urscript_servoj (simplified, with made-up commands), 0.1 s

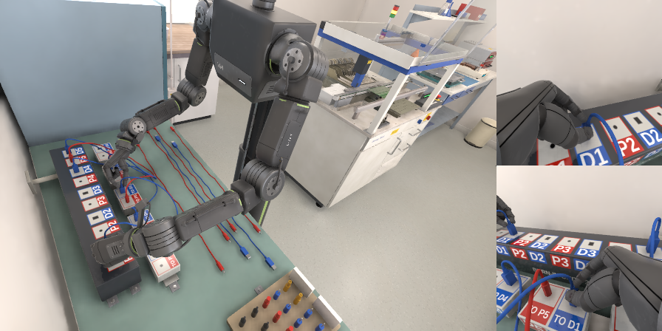R joints 0 14 -20 90 46 -36 16, 474 -55 73, 1 69 -72, 100 0 2, 1, tips 15 30 104, 14 49 105, 6 38 53, -8 34 48, -18 34 44. L joints 19 15 -4 72 59 -54 0, 579 168 120, -2 -69 -72, -100 0 3, 4, tips 14 -27 104, 14 -50 105, 5 -37 59, -9 -34 52, -18 -34 47. Torso joints 933. Base. Camera 611 612 743, -56 -53 -64, -77 61 18
right: servoj([0.0062, 0.2442, -0.3473, 1.5633, 0.8043, -0.6321, 0.2809])
right: rq_move(252)
right: set_thumb([0.015, 0.030, 0.104])
right: set_index([0.014, 0.049, 0.105])
right: set_middle([0.006, 0.038, 0.053])
right: set_ring([-0.008, 0.034, 0.048])
right: set_little([-0.018, 0.034, 0.044])
left: servoj([0.3243, 0.2593, -0.0713, 1.2512, 1.0319, -0.9504, 0.0048])
left: rq_move(244)
left: set_thumb([0.014, -0.027, 0.104])
left: set_index([0.014, -0.050, 0.105])
left: set_middle([0.005, -0.037, 0.059])
left: set_ring([-0.009, -0.034, 0.052])
left: set_little([-0.018, -0.034, 0.047])
set_torso([0.933])
set_base([0.000, 0.000, 0.0000])

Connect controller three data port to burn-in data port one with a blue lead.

right: servoj([0.0014, 0.2463, -0.3443, 1.5765, 0.7973, -0.6417, 0.2902])
right: rq_move(248)
right: set_thumb([0.015, 0.029, 0.104])
right: set_index([0.014, 0.051, 0.105])
right: set_ring([-0.008, 0.035, 0.048])
right: set_little([-0.018, 0.033, 0.044])
left: servoj([0.3204, 0.2624, -0.0721, 1.2665, 1.0258, -0.9563, 0.0175])
left: rq_move(214)
left: set_thumb([0.012, -0.021, 0.104])
left: set_index([0.012, -0.057, 0.105])
left: set_middle([0.005, -0.038, 0.060])
left: set_ring([-0.009, -0.034, 0.054])
left: set_little([-0.017, -0.033, 0.050])
set_base([0.000, 0.000, 0.0001])
